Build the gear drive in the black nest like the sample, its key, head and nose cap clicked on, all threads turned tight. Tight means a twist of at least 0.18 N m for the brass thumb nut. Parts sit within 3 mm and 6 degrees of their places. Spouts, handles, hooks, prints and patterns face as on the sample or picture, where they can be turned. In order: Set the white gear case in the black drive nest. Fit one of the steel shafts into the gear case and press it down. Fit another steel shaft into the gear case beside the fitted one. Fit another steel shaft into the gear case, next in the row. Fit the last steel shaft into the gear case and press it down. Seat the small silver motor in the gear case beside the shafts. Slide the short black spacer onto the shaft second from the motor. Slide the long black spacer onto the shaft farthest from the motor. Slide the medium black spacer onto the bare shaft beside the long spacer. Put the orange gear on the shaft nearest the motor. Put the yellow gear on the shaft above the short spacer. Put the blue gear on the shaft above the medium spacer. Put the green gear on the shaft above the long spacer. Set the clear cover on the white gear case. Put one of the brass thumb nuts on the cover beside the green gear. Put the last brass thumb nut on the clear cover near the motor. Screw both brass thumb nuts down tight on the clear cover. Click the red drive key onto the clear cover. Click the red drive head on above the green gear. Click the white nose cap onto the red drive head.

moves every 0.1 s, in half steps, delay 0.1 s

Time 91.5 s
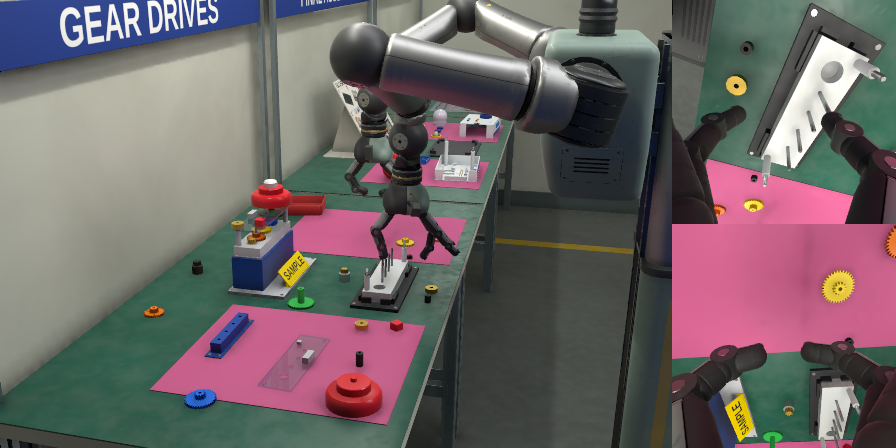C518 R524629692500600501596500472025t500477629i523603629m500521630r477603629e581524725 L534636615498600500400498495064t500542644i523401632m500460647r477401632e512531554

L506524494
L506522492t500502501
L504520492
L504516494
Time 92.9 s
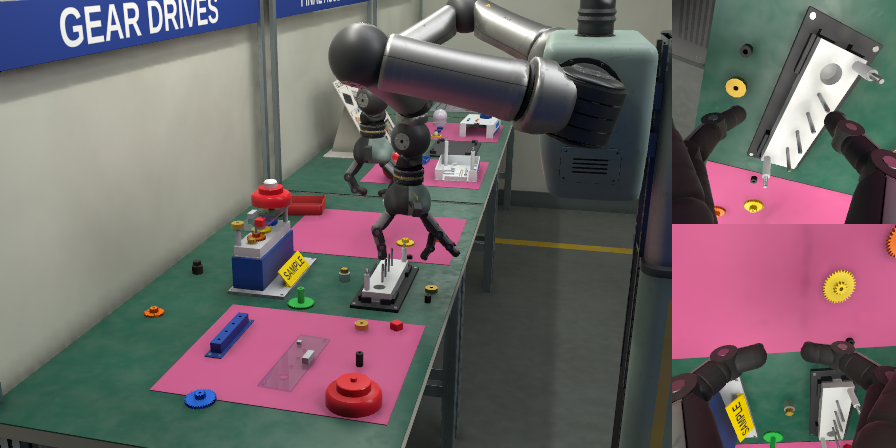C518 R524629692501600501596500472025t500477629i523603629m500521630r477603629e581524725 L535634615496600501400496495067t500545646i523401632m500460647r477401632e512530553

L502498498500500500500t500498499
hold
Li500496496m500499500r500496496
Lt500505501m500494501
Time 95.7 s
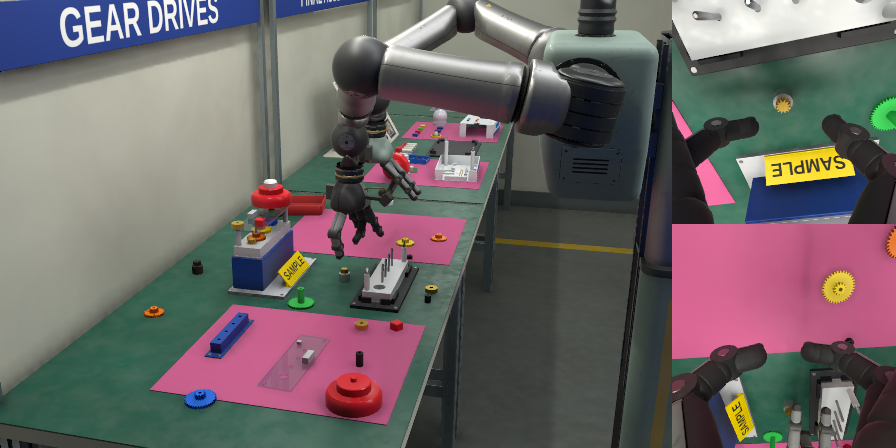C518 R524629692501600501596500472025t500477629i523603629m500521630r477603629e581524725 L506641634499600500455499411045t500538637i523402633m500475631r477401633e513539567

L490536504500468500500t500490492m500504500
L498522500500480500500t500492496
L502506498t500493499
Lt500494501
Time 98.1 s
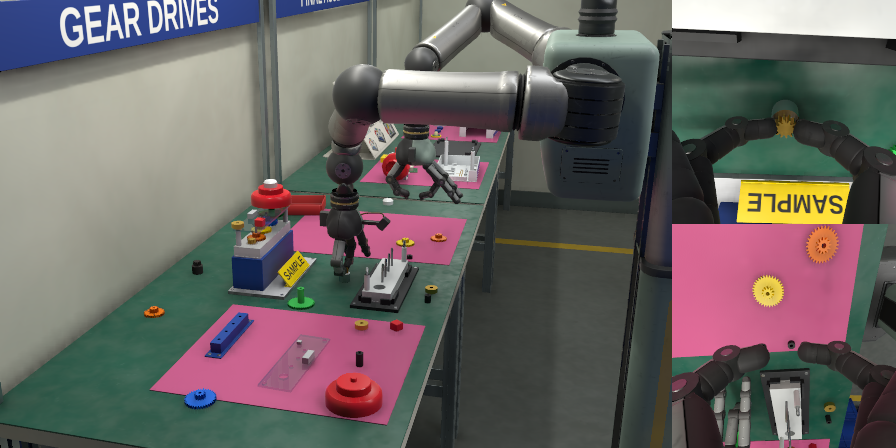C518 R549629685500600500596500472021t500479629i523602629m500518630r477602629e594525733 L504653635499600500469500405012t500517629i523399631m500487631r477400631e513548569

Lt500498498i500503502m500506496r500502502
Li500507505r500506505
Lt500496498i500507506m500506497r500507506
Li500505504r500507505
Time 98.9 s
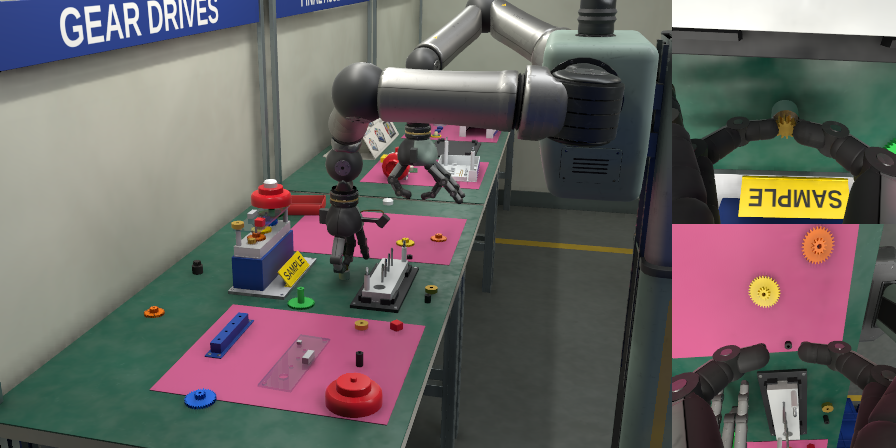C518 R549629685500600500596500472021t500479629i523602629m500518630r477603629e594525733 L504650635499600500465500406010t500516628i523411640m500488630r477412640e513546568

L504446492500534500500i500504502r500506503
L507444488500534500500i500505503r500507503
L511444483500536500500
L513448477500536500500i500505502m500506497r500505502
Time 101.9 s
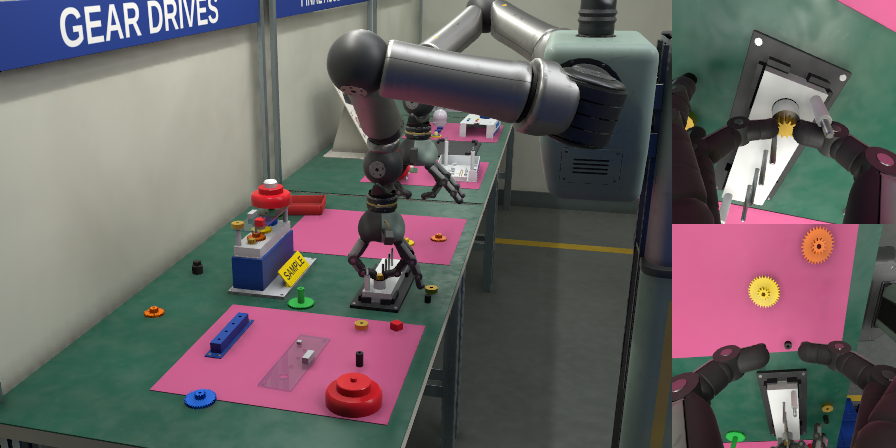C518 R549629685500600500596500472021t500479629i523602629m500518630r477603629e594525733 L522647608498600500400498497010t500516628i523422645m500489630r477422645e511533548

hold
L502506496
L504512496
L504516496
L502516494
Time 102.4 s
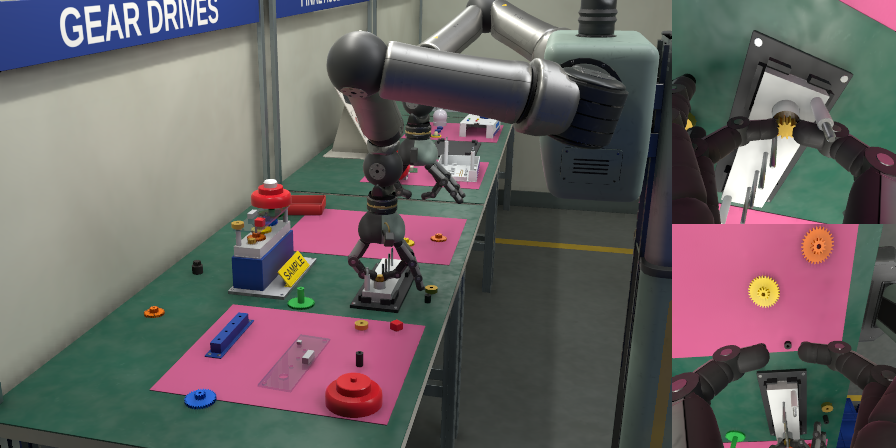C518 R549629685500600500596500472021t500479629i523602629m500518630r477603629e594525733 L522648608498600500400498497010t500516628i523422645m500489630r477422645e511534549

L502512494
hold
hold
L502504494t500499500m500503499
L502498494t500500501m500501500
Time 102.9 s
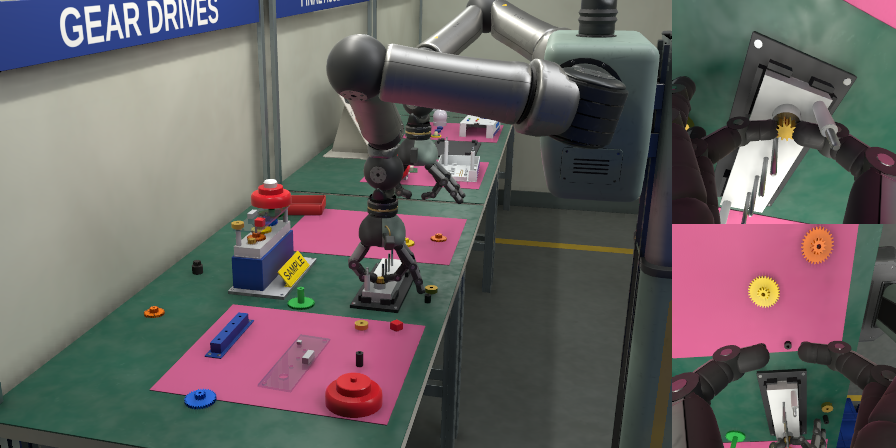C518 R549629685500600500596500472021t500479629i523602629m500518630r477603629e594525733 L522649608498600500400498497010t500516627i523422645m500489629r477422645e511535549

Lt500501500m500499500
L502498496
L500492496t500501500m500499500
L498488496502498498500t500502500i500498499m500498500r500498499
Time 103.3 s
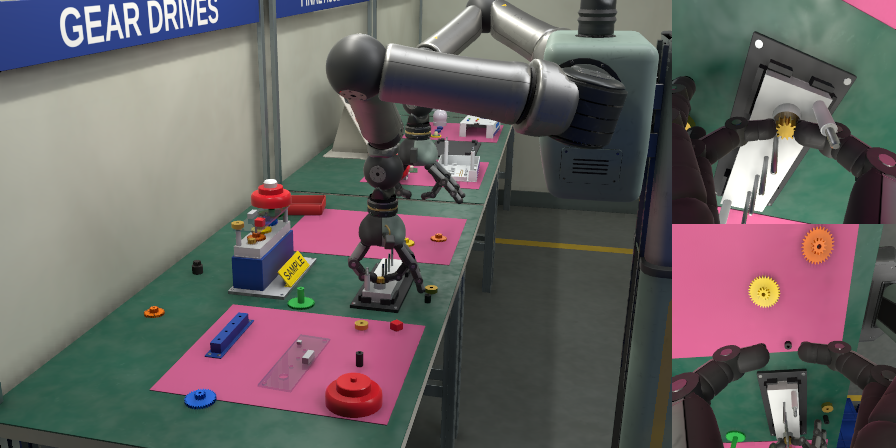C518 R549629685500600500596500472021t500479629i523602629m500518630r477603629e594525733 L522648608498600500400498497012t500517627i523422645m500487630r477422645e511534548

L498484496t500506500i500497499m500494500r500497499
L498484496500500500500t500507501i500487493m500493500r500486493
L498488496t500507501i500486492m500495500r500483491
Lt500506501i500487492r500484490
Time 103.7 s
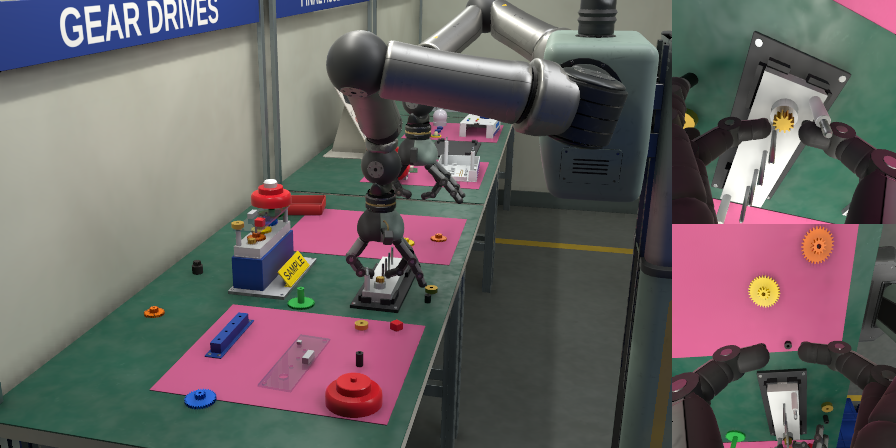C518 R549629685500600500596500472021t500479629i523602629m500518630r477603629e594525733 L522646608499600500400499497024t500522628i523412640m500481630r477411639e511533547

Lt500505501i500488491r500489492
Li500490492
Lt500497501i500492493m500501500r500494495
Lt500494501m500504501
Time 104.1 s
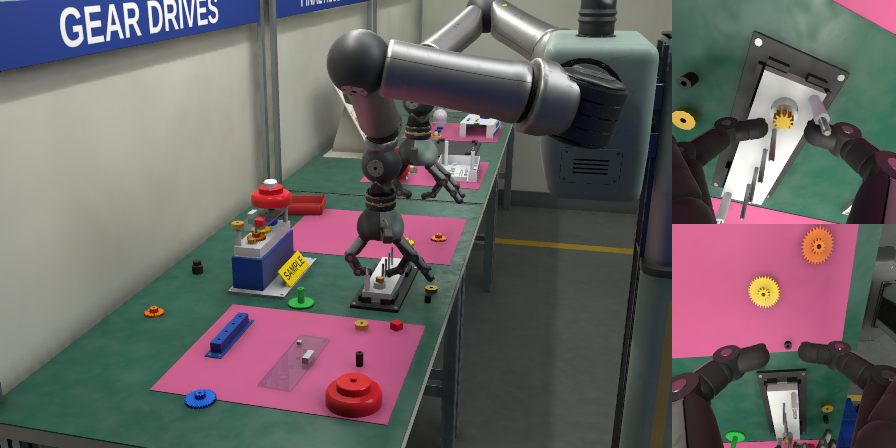C518 R549629685500600500596500472021t500479629i523602629m500518630r477603629e594525733 L522646608499600500400499497027t500525628i523400631m500480630r477400632e511533547

hold
Lt500495500m500505500
Lt500496500m500505500
Lm500505500
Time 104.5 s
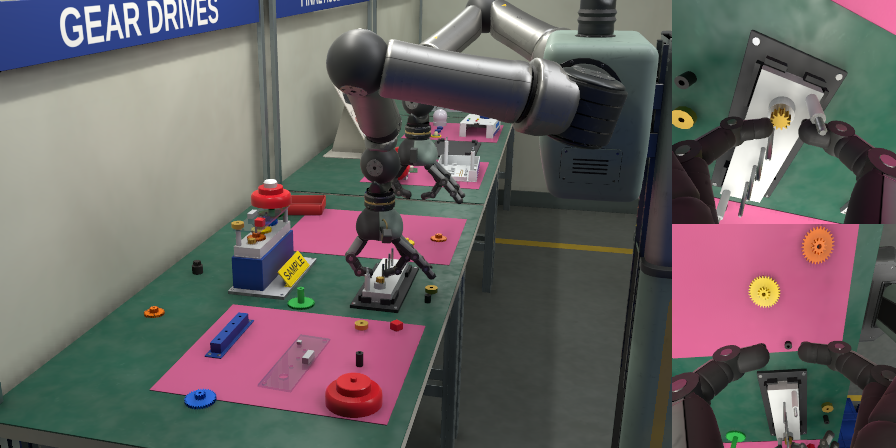C518 R549629685500600500596500472021t500479629i523602629m500518630r477603629e594525733 L521646608499600500400499497017t500520629i523398629m500485631r477398630e511533547

Lt500496499m500505500
Lt500495499m500505500
Lm500505500
Lt500495500m500505500
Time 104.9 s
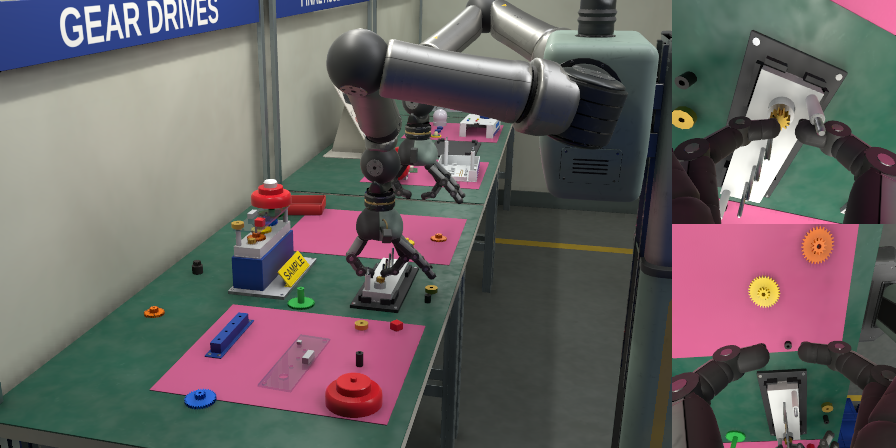C518 R549629685500600500596500472021t500479629i523602629m500518630r477603629e594525733 L521646608499600500400499497008t500517629i523398629m500491631r477398630e511533547

Lt500495500m500505500
Lt500495500
Lt500495499
Lt500494499
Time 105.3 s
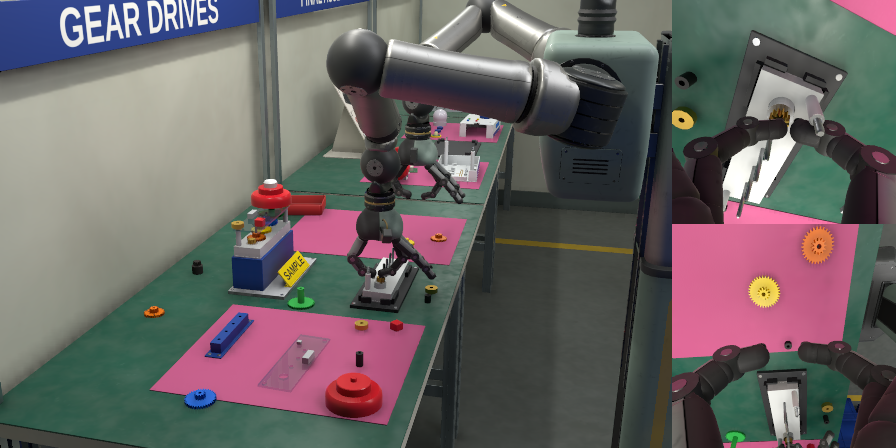C518 R549629685500600500596500472021t500479629i523602629m500518630r477603629e594525733 L521646608499600500400499497000t500513630i523398629m500496631r477398630e511533547

Lt500494499
L504500496
L504502496t500499499m500501499
L504506496t500498498i500502502m500504498r500501501
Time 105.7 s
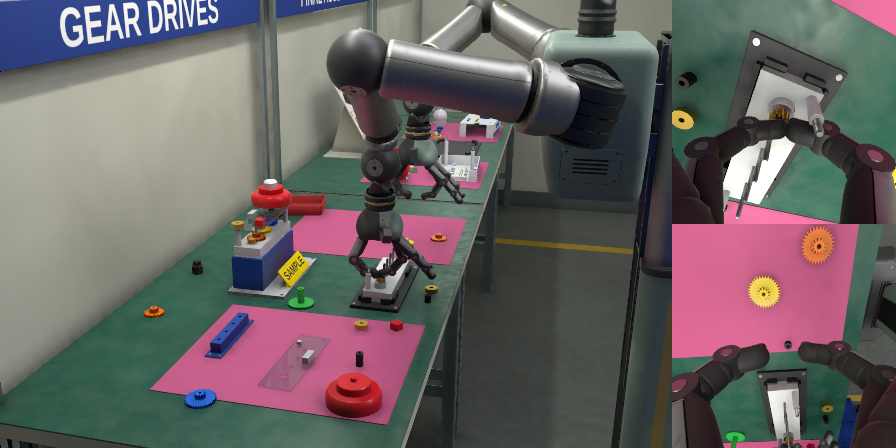C518 R549629685500600500596500472021t500479629i523602629m500518630r477603629e594525733 L521646608499600500400499497000t500510630i523398629m500495631r477398630e511533547

L506510496i500504503r500503503
L506512494i500505504r500504504
L506514494t500494497i500505504m500507497
L506518492t500487492m500516490r500504503
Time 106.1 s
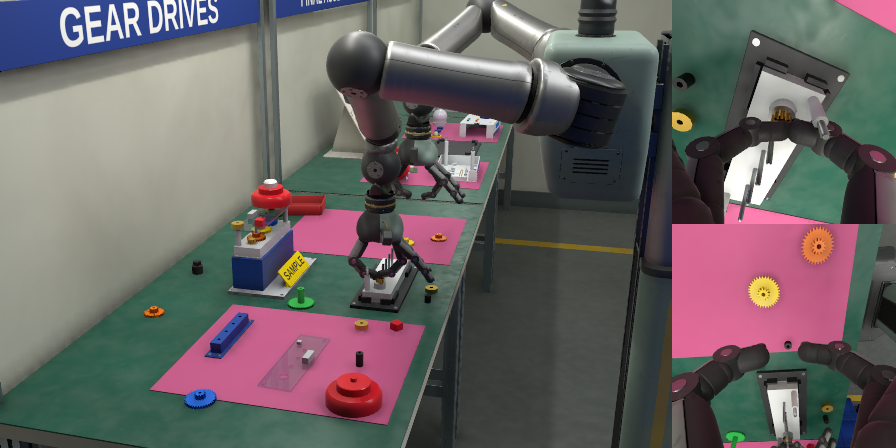C518 R549629685500600500596500472021t500479629i523602629m500518630r477603629e594525733 L521647608499600501400499497000t500511629i523402633m500498629r477402633e511534547

L506522492t500484489i500505504m500520485r500504503
L506522492t500485491i500506504m500518487r500503502
L508522492t500485491i500507504m500519487r500501501
Li500507504m500519486
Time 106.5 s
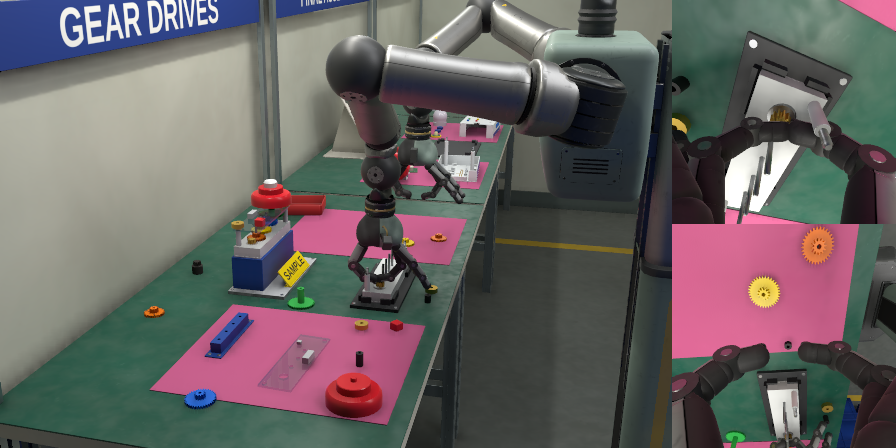C518 R549629685500600500596500472021t500479629i523602629m500518630r477603629e594525733 L521649608499600501400499497000t500511628i523409637m500498628r477409639e511536548

Lt500485490i500505503m500520485r500499499
Lt500484490
Lt500484489i500503502m500521484r500501500
R500500494502502500500 L508510492t500483489i500503502r500503502
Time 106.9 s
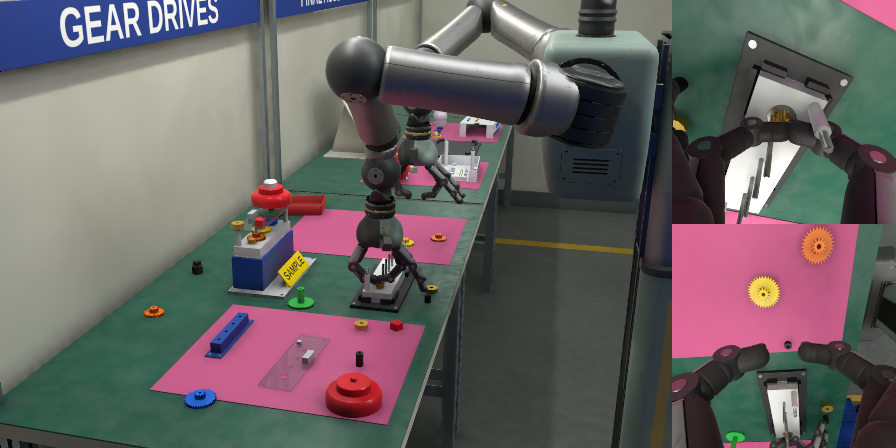C518 R549629685500600500596500472021t500479629i523602629m500518630r477603629e594525733 L521649608499600501400499497000t500511628i523414640m500498628r477409638e511536548

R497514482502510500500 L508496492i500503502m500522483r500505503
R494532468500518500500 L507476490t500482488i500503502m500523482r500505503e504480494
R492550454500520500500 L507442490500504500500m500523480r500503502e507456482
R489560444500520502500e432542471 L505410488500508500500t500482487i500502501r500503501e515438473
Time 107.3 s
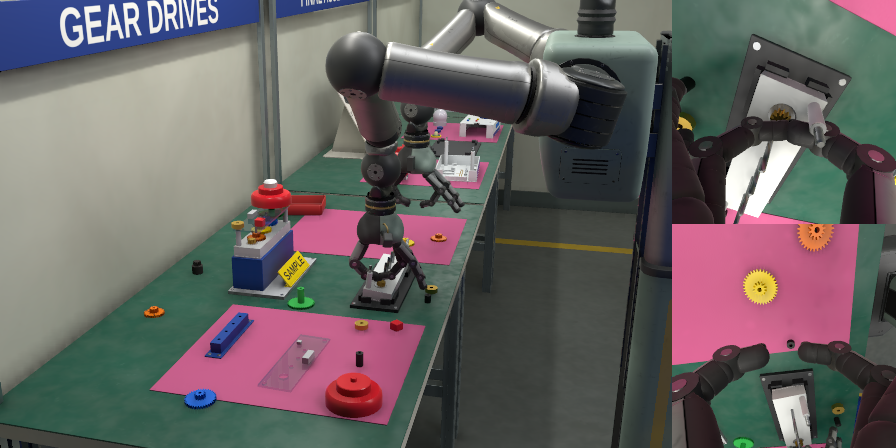C518 R547636679501600500592500462021t500479629i523602629m500518630r477603629e586528729 L522643607499600500400499498000t500509628i523417642m500498629r477414641e512531546

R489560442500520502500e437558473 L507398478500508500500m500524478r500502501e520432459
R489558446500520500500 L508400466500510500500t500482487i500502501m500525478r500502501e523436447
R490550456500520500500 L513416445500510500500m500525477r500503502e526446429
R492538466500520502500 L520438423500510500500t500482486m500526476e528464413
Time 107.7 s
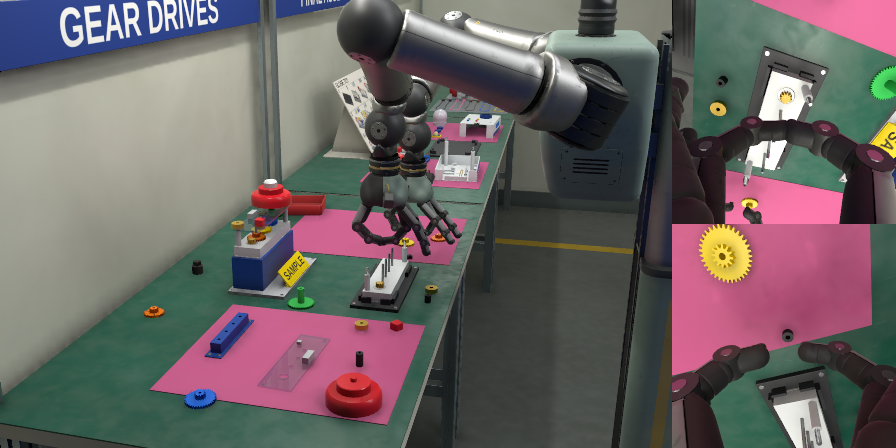C518 R544649668501600501585500448021t500479629i523602629m500518630r477603629e573538722 L524623599499600501400499506000t500509628i523419643m500498629r477416643e517517534

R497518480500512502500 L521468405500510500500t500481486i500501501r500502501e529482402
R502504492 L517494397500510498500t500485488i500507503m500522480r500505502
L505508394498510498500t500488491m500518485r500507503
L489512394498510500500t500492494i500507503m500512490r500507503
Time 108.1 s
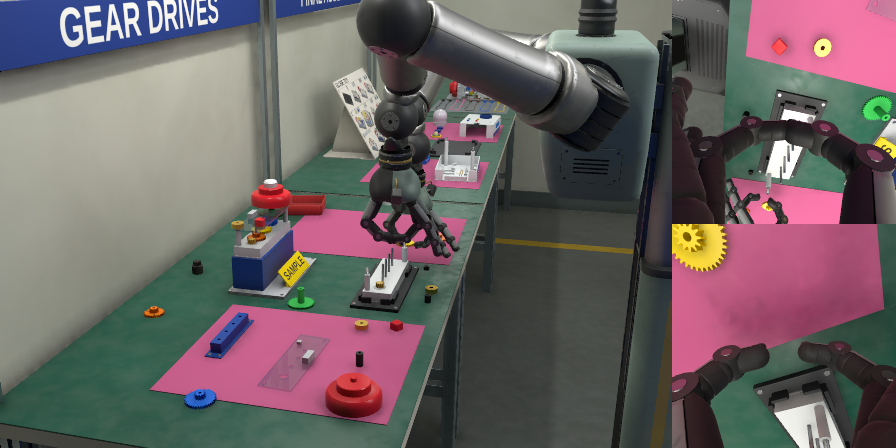C518 R544652665500600501582501443021t500479629i523602629m500518630r477603629e571540721 L526619577499600501401499514000t500509628i523424645m500498629r477422645e524516510

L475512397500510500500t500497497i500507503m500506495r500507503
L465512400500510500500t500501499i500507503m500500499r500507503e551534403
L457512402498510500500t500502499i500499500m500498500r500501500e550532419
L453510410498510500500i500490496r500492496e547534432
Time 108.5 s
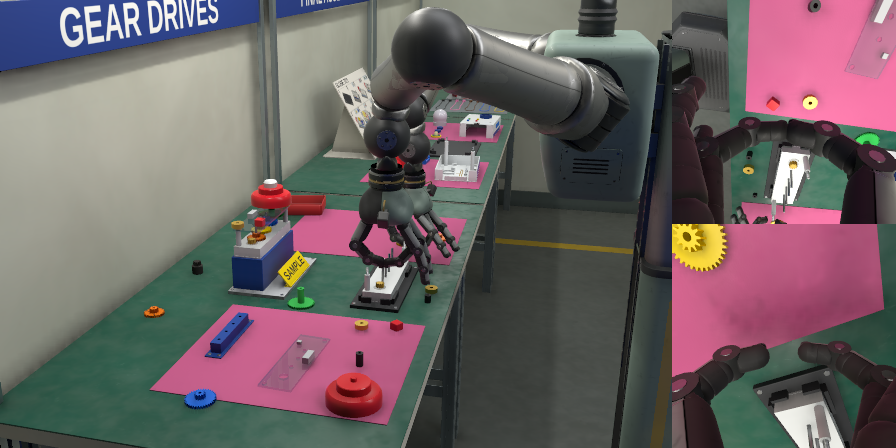C518 R544652665500600501582501443021t500479629i523602629m500518630r477603629e571540721 L519623555500600501402500521000t500511628i523430648m500496629r477429648e535524488

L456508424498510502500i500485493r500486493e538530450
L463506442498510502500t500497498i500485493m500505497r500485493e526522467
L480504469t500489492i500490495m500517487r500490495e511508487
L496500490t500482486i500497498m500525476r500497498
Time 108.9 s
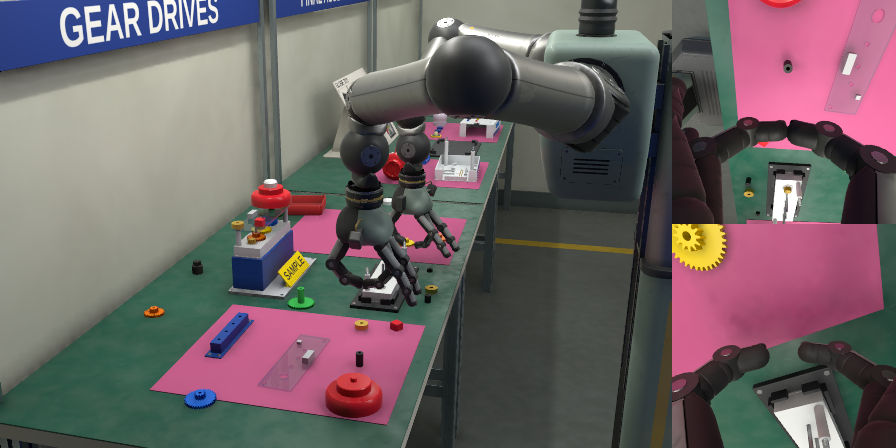C518 R544652665500600501582501443021t500479629i523602629m500518630r477603629e571540721 L511625542500600501404499527000t500510627i523413641m500497628r477413641e542530479

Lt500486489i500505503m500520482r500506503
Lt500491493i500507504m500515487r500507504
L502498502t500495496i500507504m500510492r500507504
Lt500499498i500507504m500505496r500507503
